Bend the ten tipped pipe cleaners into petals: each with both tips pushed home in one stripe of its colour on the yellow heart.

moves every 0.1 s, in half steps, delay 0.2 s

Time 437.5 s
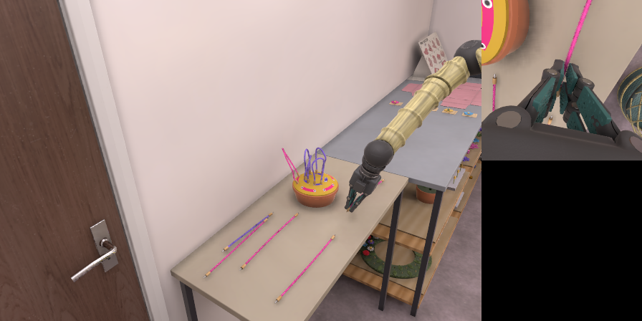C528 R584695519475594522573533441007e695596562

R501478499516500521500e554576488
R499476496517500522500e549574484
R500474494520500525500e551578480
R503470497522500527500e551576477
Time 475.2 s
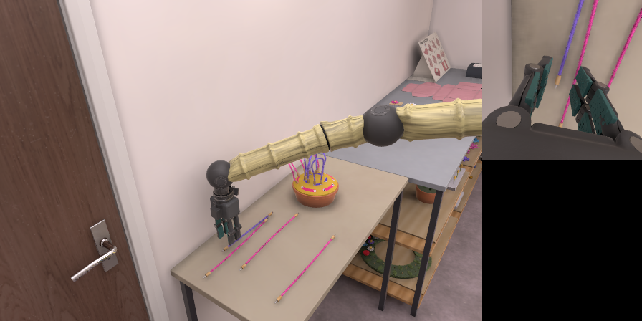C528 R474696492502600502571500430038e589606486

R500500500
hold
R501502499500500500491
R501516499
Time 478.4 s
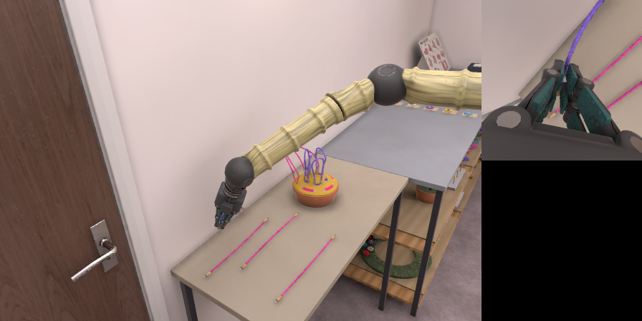C528 R471678491463587531591542492007e598579506

R571446536528468511500
R582446542530470510500
R587448543533472510500
R587450543531472511500
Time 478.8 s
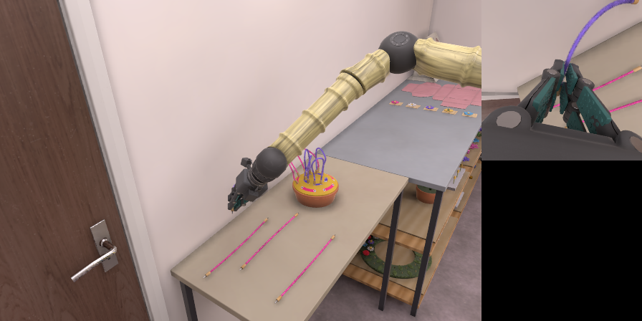C528 R486665498445574539584548526007e611561519

R588450544531474511500
R591450544533476510500
R590450543533478510500
R588450541534478511500e583460544
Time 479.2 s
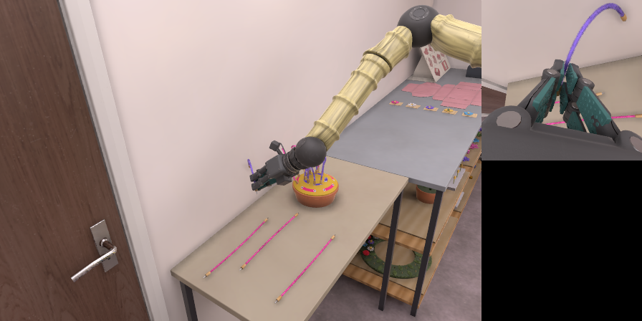C528 R506654507431559542571544554007e628548532

R590456543535480512500e584468543
R592468543534482511500e587482546
R592482546531484511500e584498546
R594502547531486511500e581514546
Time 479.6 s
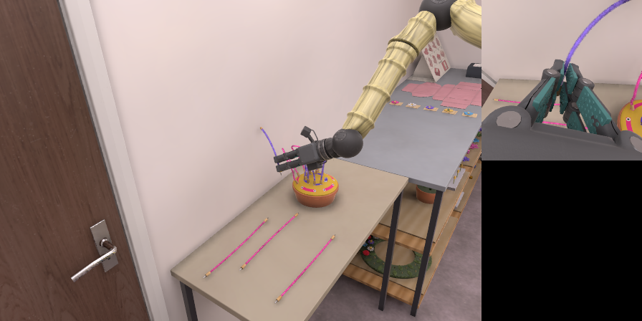C528 R527645516420542543557532575007e648541542

R594518547528488511500e580526544
R594530547527490510500e577538542
R592536546527490510500e574542539
R592538546526490511500e568544533
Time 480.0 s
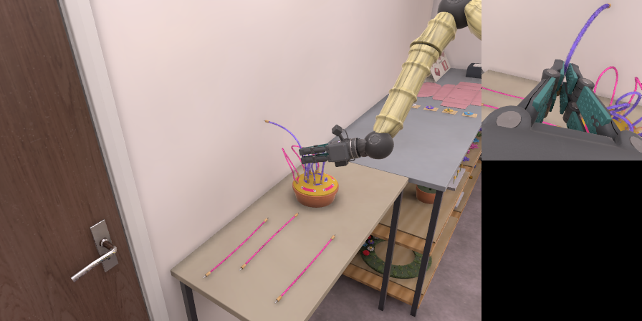C528 R548647525413527541547518586007e666546551

R592540546524492510500
R591542544523494511500
R591542544519494513500
R591542547516494513500e572546520
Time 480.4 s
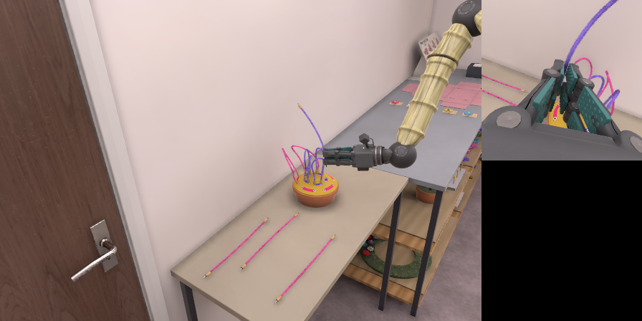C528 R569656534409513539540505592007e682555558

R585542547511494514500
R563546547507496513500
R536548546504496507500
R500546540501498504500
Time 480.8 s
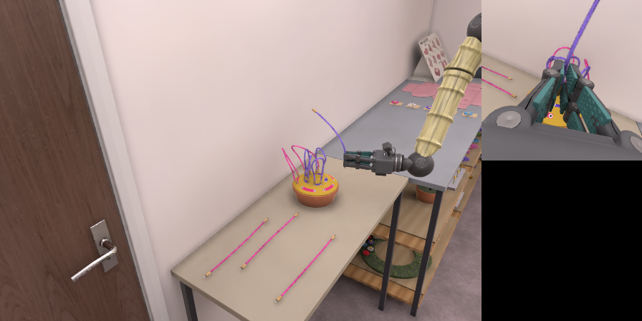C528 R587666544406501535535500594007e697566562

R475538531
R469526520500500500500
R475516512
R486506503
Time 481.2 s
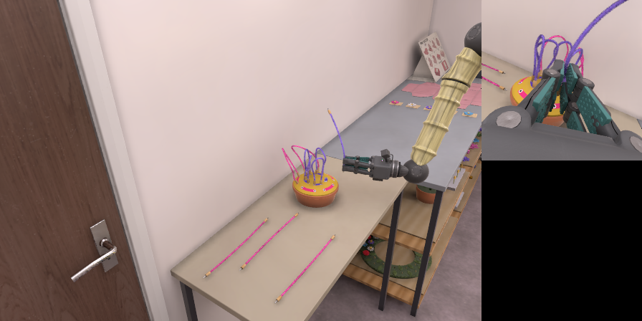C528 R585674552406498534534500594007e693572562

hold
hold
hold
R500500500
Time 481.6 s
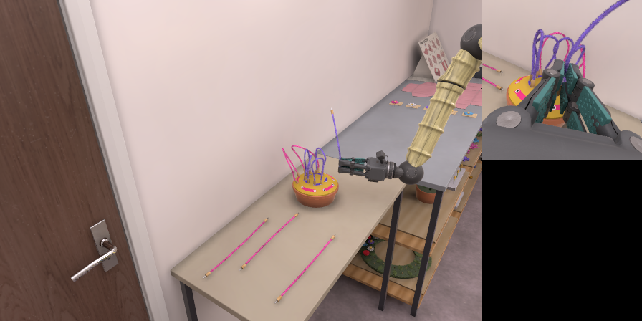C528 R583675552406498534534500594007e692573562

hold
R497500500
R479506504
R459512510501500501500
